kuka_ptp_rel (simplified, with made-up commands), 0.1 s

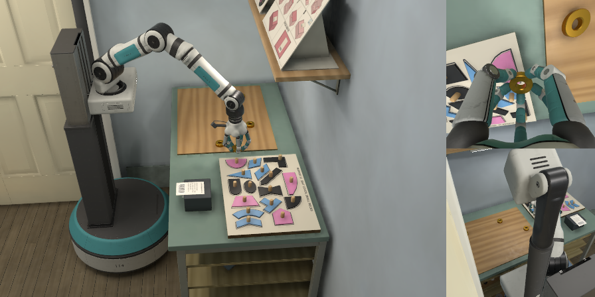R joints 29 50 79 2 49 -52, 629 -301 83, 5 1 -100, 92 38 5, 37, tips 0 -25 146, 25 -8 147, 16 22 146, -16 22 146, -25 -8 147. Torso joints 673. Base. Camera 429 -1985 1353, 7 80 -60, 100 -9 -1

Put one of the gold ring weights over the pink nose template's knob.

PTP_REL {A1 0.87, A2 0.95, A3 -1.13, A4 0.04, A5 0.21, A6 -0.89}
GRIP(22.1)
